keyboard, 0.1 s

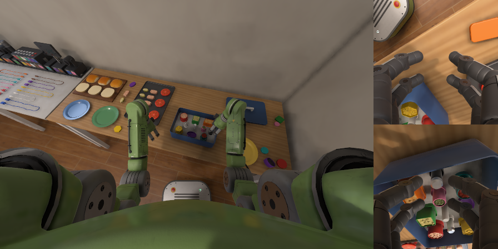R 177 707 377, -20 97 11, -51 0 -86, 33, tips 19 -24 147, 18 25 147, -18 25 146, -18 -25 147. L -217 697 330, 0 100 0, -69 0 73, 34, tips 19 25 147, 18 -25 146, -18 -25 147, -18 25 146. Base. Head 0 60. Camera 820, 0 87 49, 100 0 0

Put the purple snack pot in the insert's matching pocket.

R> d14 r1 s6 e4 z3 thumb 0 -1 0
